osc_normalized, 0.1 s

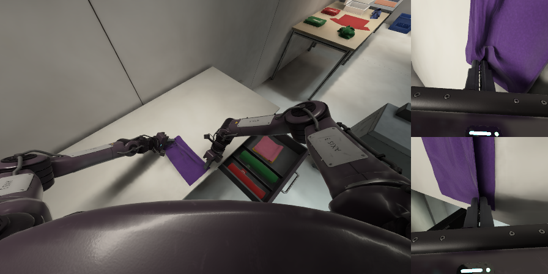R 393 -3 901, -41 41 -82, 57 -58 -58, 2. L 553 202 902, 51 -51 -70, -49 49 -72, 2. Base. Head 0 58. Camera 126 2 1641, 53 0 -85, 0 -100 0

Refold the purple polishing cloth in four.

[0.000, 0.000, 0.000, 0.000, 0.000, 0.000, 0.95, 0.015, -0.014, 0.006, 0.000, 0.000, 0.000, 0.94, 0.000, 0.000, 0.000, 0.000, 0.000]
